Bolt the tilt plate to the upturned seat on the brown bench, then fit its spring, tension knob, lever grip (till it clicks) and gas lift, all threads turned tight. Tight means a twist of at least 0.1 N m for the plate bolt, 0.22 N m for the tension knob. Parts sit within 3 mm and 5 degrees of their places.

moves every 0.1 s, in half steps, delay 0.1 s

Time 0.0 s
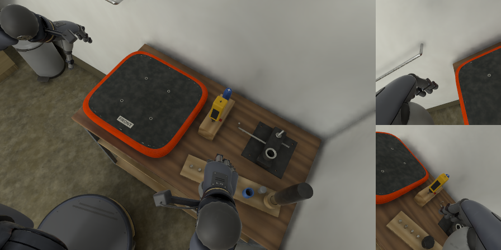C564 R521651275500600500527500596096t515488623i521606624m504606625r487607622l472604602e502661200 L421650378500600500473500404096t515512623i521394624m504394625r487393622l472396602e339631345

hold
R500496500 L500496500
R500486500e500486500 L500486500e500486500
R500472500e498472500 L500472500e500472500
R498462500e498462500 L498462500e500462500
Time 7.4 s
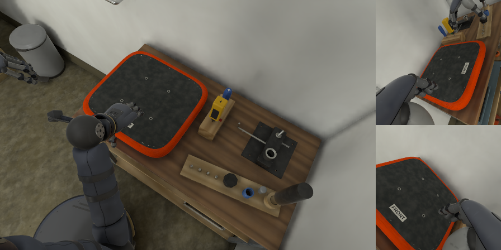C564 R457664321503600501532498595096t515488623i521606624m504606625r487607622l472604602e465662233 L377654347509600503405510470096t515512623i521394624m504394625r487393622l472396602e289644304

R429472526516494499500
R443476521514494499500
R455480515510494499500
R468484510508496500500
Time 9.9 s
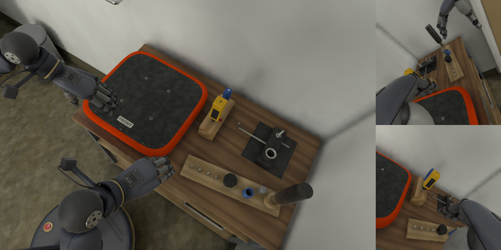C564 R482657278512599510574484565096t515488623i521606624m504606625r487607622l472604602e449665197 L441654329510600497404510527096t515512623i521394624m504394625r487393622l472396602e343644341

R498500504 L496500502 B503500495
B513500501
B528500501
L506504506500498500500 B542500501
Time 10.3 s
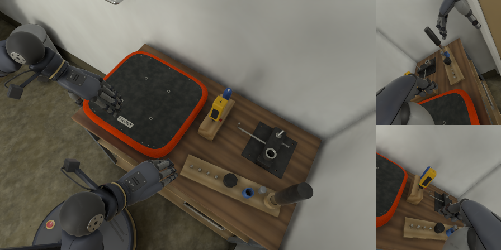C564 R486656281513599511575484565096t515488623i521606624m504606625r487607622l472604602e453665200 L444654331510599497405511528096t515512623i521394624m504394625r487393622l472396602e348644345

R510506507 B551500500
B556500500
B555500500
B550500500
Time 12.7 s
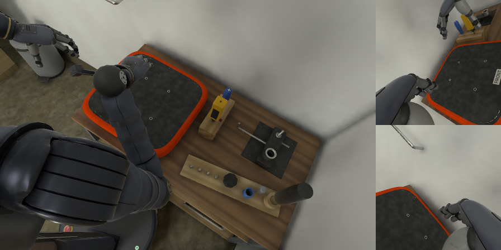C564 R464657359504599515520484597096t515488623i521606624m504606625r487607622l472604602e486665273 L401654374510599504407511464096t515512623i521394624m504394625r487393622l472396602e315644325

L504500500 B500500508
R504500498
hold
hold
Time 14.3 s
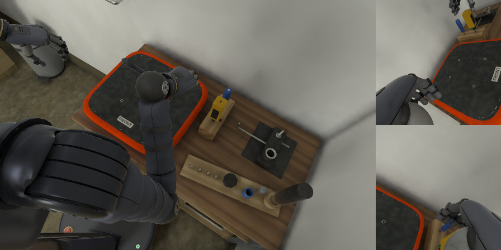C564 R503657349503599514565488575073t515504625i521592625m504593625r488593622l473594607e492664263 L399654373510599504407510464051t516482624i521418626m504415625r488414622l473411609e314644323

R595502475502536504500
R593506477502534504500
R591510477500534504500
R591514477500536504500
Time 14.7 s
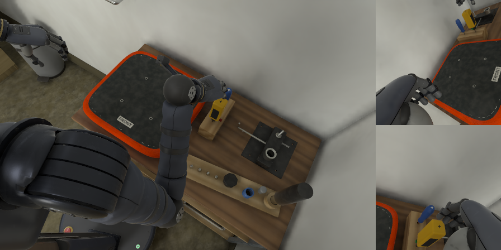C564 R524658344502599514583490555075t515502625i521592625m504593625r488593622l473594607e495663260 L399654373510599504407510464061t515491625i521415626m504415625r488414622l473412609e314644323

R589520479502536502500
R587524479504536502500
R585528479502536502500e508498504
R583532479502534502500
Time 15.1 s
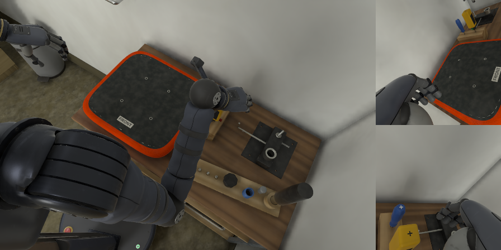C564 R546663338504599515596492527075t515502625i521592625m504593625r488593622l473594607e496662262 L399654373510599504407510464061t515491625i521415626m504415625r488414622l473412609e314644323

R583538479504534502500
R581542480504536502500
R579546480504536502500
R577550480504536502500
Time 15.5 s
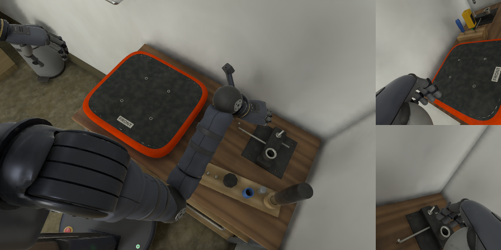C564 R562671334505598517600494503075t515502625i521592625m504593625r488593622l473594607e497662264 L399654373510599504407510464061t515491625i521415626m504415625r488414622l473412609e314644323

R575554480504536502500e511496519
R575556482504534502500
R575558482504534502500
R575558482504536502500
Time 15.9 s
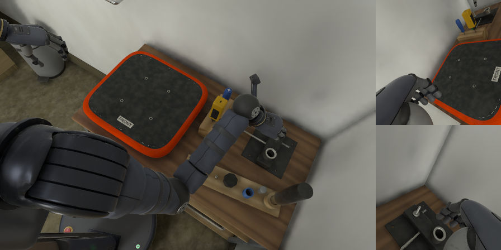C564 R581685329508598518596497474075t515502625i521592625m504593625r488593622l473594607e500661270 L399654373510599504407510464061t515491625i521415626m504415625r488414622l473412609e314644323

R575558482504536500500
R571556482504534500500
R559546485504528500500
R545532487504522500500
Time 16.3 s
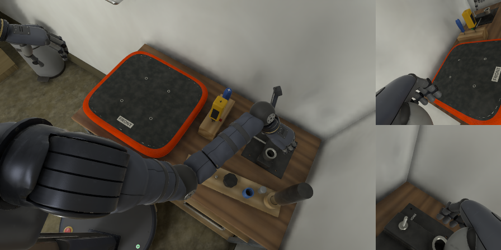C564 R597697325511598519587500451075t515502625i521592625m504593625r488593622l473594607e505657278 L399654373510599504407510464061t515491625i521415626m504415625r488414622l473412609e314644323

R524516495502512500500
R506504498
hold
hold
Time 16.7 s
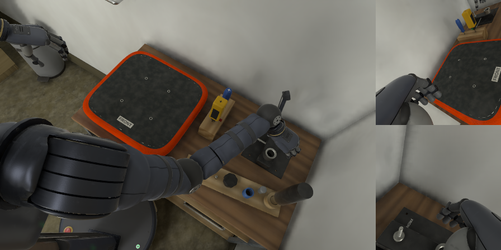C564 R600700325512597519584500446075t515502625i521592625m504593625r488593622l473594607e507656280 L399654373510599504407510464061t515491625i521415626m504415625r488414622l473412609e314644323

R498520498t500502500i500497500m500497500r500497500l500497501
R496542496t500509501i500494501
R496552496t500502500i500497500
R498550498t500510500i500494500m500497500
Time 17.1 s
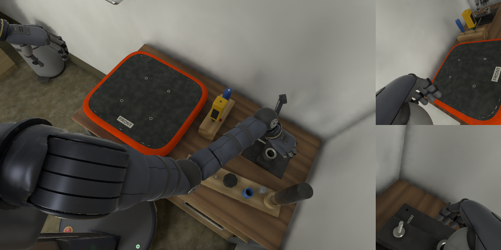C564 R599706324512597519584500446068t515506625i521588626m504590625r488590622l473592608e506656280 L399654373510599504407510464061t515491625i521415626m504415625r488414622l473412609e314644323

R498550500t501522498i500488500m500493500
R500550500t500497499i500502500m499500500
R500548500m500502500
R500544500
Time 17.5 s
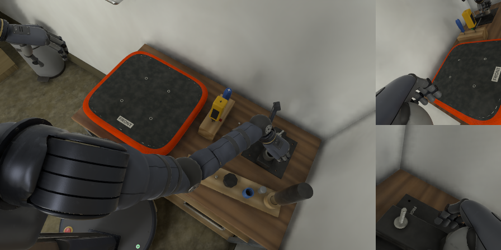C564 R599718324512597519584500446061t515511625i521586626m504588625r488590622l473591608e507656282 L399654373510599504407510464061t515491625i521415626m504415625r488414622l473412609e314644323

R500534500
R500524498t500498500
R500512498
hold
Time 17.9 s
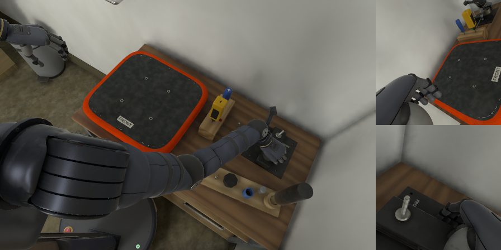C564 R599724324512597519584500446070t515504624i521589626m504589625r488590622l473591608e508655283 L399654373510599504407510464061t515491625i521415626m504415625r488414622l473412609e314644323

hold
Rt500505500i500496500m500496500r500496500l500492501
Rt500513500i500488500m500488500r500488500l500484501
Rm500488500r500488500l500485501
Rt500512500i500489500m500488500r500488500l500487500
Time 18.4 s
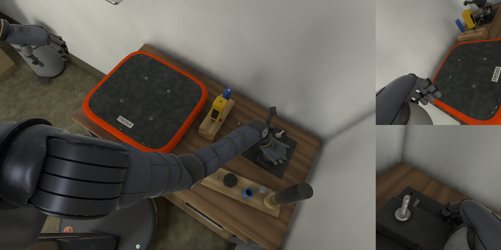C564 R599724324512597519584500446061t515509624i521585626m504585625r488586622l473583609e508655283 L399654373510599504407510464061t515491625i521415626m504415625r488414622l473412609e314644323

Rt500499500i500499500m500500499r500499500l500499500
Rt501521497i500491499m500497499r500498500l500499500 L500500500
Rt503543488i499482496m500492498r500496499l500501500
Rt505555479i499473493m500486497r500493499l500497500
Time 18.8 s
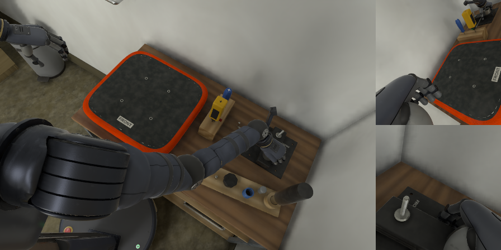C564 R599724324512597519584500446052t515512625i521579626m504579625r488579622l472578609e508655283 L399654373510599504407510464061t515491625i521415626m504415625r488414622l473412609e314644323

Rt505552479i499472492m500486496l500496500
Rt505553477i500469491m501482495
Rt505553477l501495500
Rm501483496
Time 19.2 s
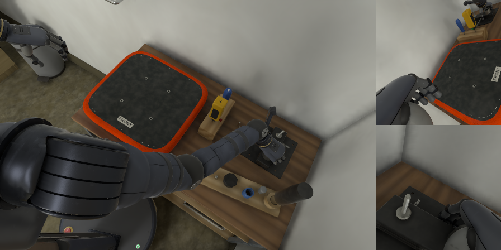C564 R599724324512597519584500446049t516515624i521579625m504579625r487579622l472578609e508655283 L399654373510599504407510464061t515491625i521415626m504415625r488414622l473412609e314644323

hold
hold
R500492500
R500482500
R502462502
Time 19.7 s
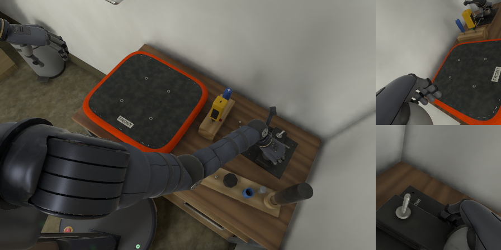C564 R599724324512598519584500446049t517515625i521579626m504579625r487578622l472577609e507655283 L400654373509599504407510464061t515491625i521415626m504415625r488414622l473412609e314644323

R502440502
R500422500500498498500e497504480
R494406496500494498500t502554476r501493499
R490400495502486498500
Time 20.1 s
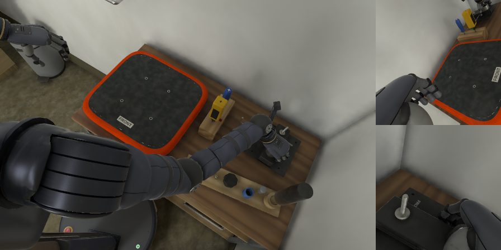C564 R599713324511598518585500447049t517514625i521579626m504578625r487578622l473577609e507656281 L400654373509599504407510464061t515491625i521415626m504415625r488414622l473412609e314644323

R484406493502478500500
R477410491502470500500
R473408489502466498500
R471408490502464498500
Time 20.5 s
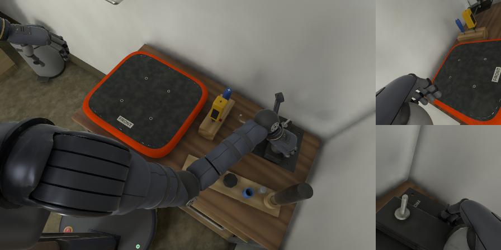C564 R595695322507598520593500463049t516514625i521579626m504579625r488578622l473577609e505658273 L400654373509599504407510464061t515491625i521415626m504415625r488414622l473412609e314644323

R471410490502462498500e511496445
R473410489504462500500e515492447
R473412489504464500500e518490455
R470414494502464500500e518488461
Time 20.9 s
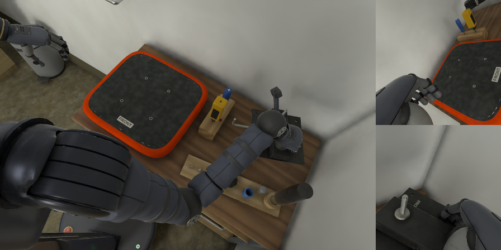C564 R588676320501598521600500494049t516514625i521579626m504579625r488578622l473577609e507657259 L400654373509599504407510464061t515491625i521415626m504415625r488414622l473412609e314644323

R466420496502464500500e518486465
R462426498502464500500t502554477e516486469
R458432500502464500500e515488473
R456438504502464500500e515488477
